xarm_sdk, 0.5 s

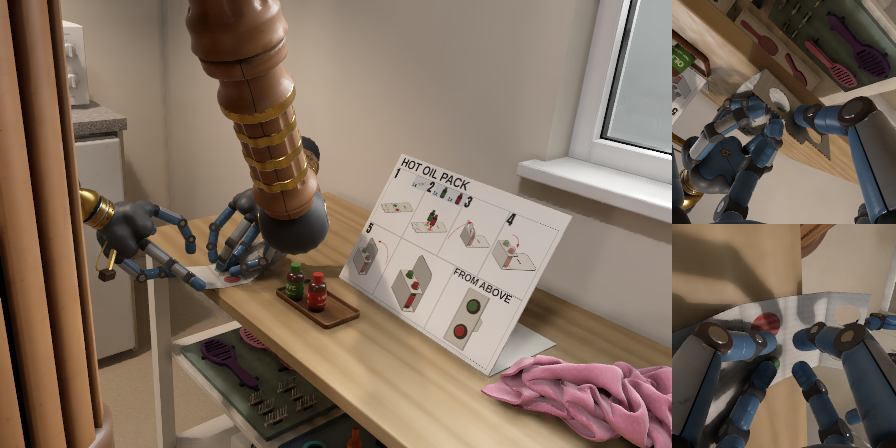R 567 -48 29, -45 43 -79, 8 90 44, 30, tips 0 -24 178, 26 0 179, 0 26 179, -26 1 179. L 495 22 57, 56 -53 -64, -47 44 -77, 35, tips 0 28 179, 146 0 157, 0 -27 179, -146 0 157. Base. Camera -530 -529 603, 91 20 -37, 24 -97 6
right.set_servo_cartesian([566.7, -48.3, 28.5, 150.9, -25.9, -171.7])
right.set_gripper_position(132)
right.move_thumb(0.0, -24.1, 177.9)
right.move_index(25.9, 0.0, 179.0)
right.move_middle(0.0, 25.9, 179.1)
right.move_ring(-25.6, 0.6, 178.9)
left.set_servo_cartesian([494.6, 21.8, 57.5, -129.9, -0.1, -133.4])
left.set_gripper_position(154)
left.move_thumb(0.0, 27.8, 179.1)
left.move_index(146.2, 0.0, 157.4)
left.move_middle(0.0, -27.2, 178.6)
left.move_ring(-146.2, 0.0, 157.3)
base.move(0.0, 0.0, 0.0)

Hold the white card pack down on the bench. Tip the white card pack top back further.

right.set_servo_cartesian([566.4, -47.6, 27.6, 150.8, -25.9, -171.6])
right.set_gripper_position(148)
right.move_thumb(0.0, -27.7, 180.3)
right.move_index(25.8, 0.0, 179.4)
right.move_middle(0.0, 25.8, 179.4)
right.move_ring(-25.6, 0.3, 178.9)
left.set_servo_cartesian([524.5, -7.4, 96.9, -130.0, -0.2, -133.4])
left.move_thumb(0.0, 27.6, 179.1)
left.move_index(146.2, 0.0, 157.6)
left.move_middle(0.0, -27.5, 178.8)
left.move_ring(-146.5, 0.0, 157.6)
base.move(0.1, 0.0, 0.0)
